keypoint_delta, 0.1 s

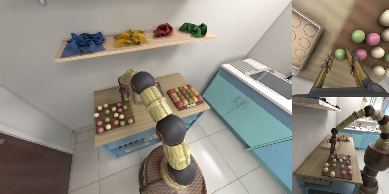R -213 817 646, -9 99 8, -66 0 -75, 43. Base. Camera 1742, 0 77 63, 100 0 0

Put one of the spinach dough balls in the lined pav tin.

R524479523494499497501499503
